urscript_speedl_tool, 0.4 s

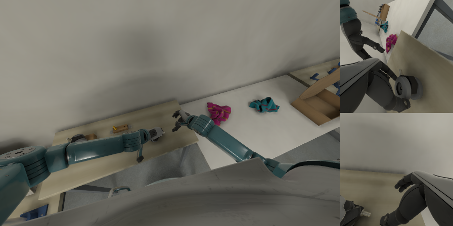R 26 548 337, -50 86 4, 8 0 100, 76, tips 15 1 124, 22 92 125, 4 92 125. L -91 593 288, -22 88 41, -89 -1 -46, 38, tips 14 -9 124, 14 -79 125, 6 -45 63. Base. Camera 651, 0 80 59, 100 0 0

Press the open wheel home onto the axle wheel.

speedl(in_tool([0.000, 0.000, 0.000, 0.00, 0.00, 0.00]), a=5) # right
rq_move(52) # right
set_thumb([0.000, 0.000, 0.000]) # right
set_index([0.000, 0.000, 0.000]) # right
set_middle([0.000, 0.000, 0.000]) # right
speedl(in_tool([-0.003, 0.000, -0.006, 0.00, 0.01, 0.00]), a=5) # left
rq_move(136) # left
set_thumb([0.000, 0.006, 0.000]) # left
set_index([0.001, -0.017, 0.000]) # left
set_middle([0.000, 0.002, 0.020]) # left
set_base([0.000, 0.000, 0.000])
